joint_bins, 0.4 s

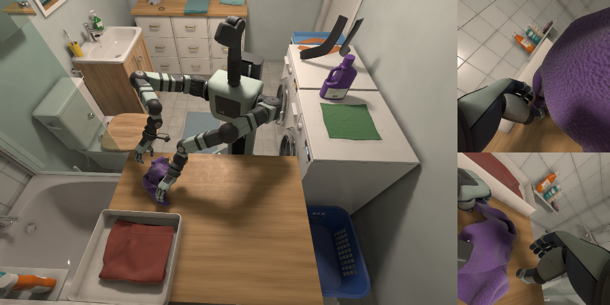R joints 119 50 72 116 80 24 -11, 525 -267 930, 9 -4 -99, 95 -28 10, 44, tips 13 11 104, 17 68 105, 4 68 105, -11 68 102. L joints 103 -17 56 64 49 32 -12, 630 -118 841, 38 -4 -92, -92 9 -39, 31, tips 15 -27 104, 18 -71 105, 3 -71 105, -11 -71 102. Torso joints 640. Base. Camera 899 363 1821, -53 -25 -81, -42 91 0

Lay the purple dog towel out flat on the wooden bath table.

128 128 128 128 128 128 128 139 128 128 128 128 128 128 128 128 128 128 128 128 125 125 124 113 121 120 120 98 128 128 128 128 128 128 128 128 128 128 128 128 128 128 128 128
